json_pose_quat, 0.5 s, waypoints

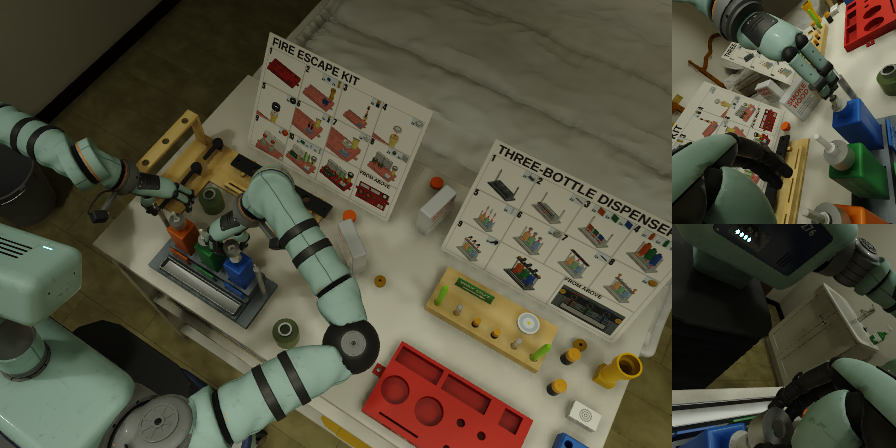R 430 -75 204, 0 1 -100, -64 77 1, 24, tips 13 20 104, 20 56 106, 5 57 105. L 429 73 216, 1 0 -100, -71 71 -1, 53, tips 12 -7 104, 20 -72 105, 5 -72 105. Base. Camera 159 -490 1192, 38 24 -89, 54 -84 0
{"right": {"position": [0.430, -0.075, 0.204], "rotation": [0.001, -0.341, 0.940, 0.005], "gripper": 0.024, "thumb": [0.013, 0.020, 0.104], "index": [0.020, 0.056, 0.106], "middle": [0.005, 0.057, 0.105]}, "left": {"position": [0.429, 0.073, 0.216], "rotation": [0.004, -0.382, 0.924, -0.002], "gripper": 0.053, "thumb": [0.012, -0.007, 0.104], "index": [0.020, -0.072, 0.105], "middle": [0.005, -0.072, 0.105]}, "base": [0.000, 0.000, 0.000]}

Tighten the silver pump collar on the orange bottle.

{"right": {"position": [0.430, -0.075, 0.192], "gripper": 0.009, "thumb": [0.016, 0.041, 0.098], "index": [0.018, 0.045, 0.103], "middle": [0.005, 0.047, 0.102]}, "left": {"rotation": [0.005, -0.380, 0.925, -0.004], "thumb": [0.012, -0.007, 0.105], "index": [0.020, -0.073, 0.105]}}
